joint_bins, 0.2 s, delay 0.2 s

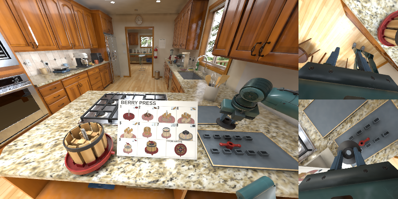R joints 111 101 -97 123 71 -92 63, 354 -505 208, 31 -29 -91, -70 -72 -1, 34. L joints 103 79 -79 104 -82 113 -145, 377 424 270, -1 2 -100, 15 -99 -2, 52. Torso joints 482. Base. Camera 116 -29 522, 83 -28 -48, -31 -95 0

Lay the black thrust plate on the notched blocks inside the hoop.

125 103 135 136 139 130 132 54 128 128 128 128 128 128 128 121 128 128 128 128
